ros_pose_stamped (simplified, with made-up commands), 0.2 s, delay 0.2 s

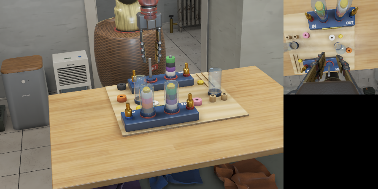R 531 -295 196, 0 0 -100, -47 -88 0, 40. Base. Camera 1724 -1244 769, -72 54 -44, 62 78 -6
pose: {position: {x: 0.5305, y: -0.2951, z: 0.1959}, orientation: {x: 0.970, y: -0.244, z: 0.000, w: 0.001}}
gripper: {position: 0.0401}
base: {forward: 0.0000, left: 0.0000, turn_left: 0.000}

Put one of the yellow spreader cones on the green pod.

pose: {position: {x: 0.5602, y: -0.3849, z: 0.1647}, orientation: {x: 0.983, y: -0.185, z: 0.001, w: 0.005}}
